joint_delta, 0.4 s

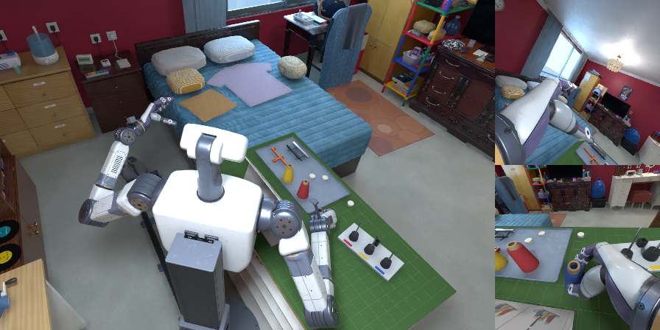R joints -32 29 13 125 5 -47 88, 418 -384 82, 54 34 -77, 53 -85 0, 39, tips 15 18 124, 24 71 125, 6 72 125, -10 40 63, -21 39 57. L joints -1 49 24 120 92 -33 37, 523 319 464, 47 -87 -16, -83 -37 -42, 96, tips 15 12 123, 21 -106 124, 4 -106 125, -13 -107 122, -28 -104 102. Torso joints 838. Base. Camera -508 -208 1276, 69 13 -71, 21 -98 3

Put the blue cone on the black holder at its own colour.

R368557649583625504495485t501521496i499490498m500489497r500501495l500500497 L500501501500500500502500 B500500500
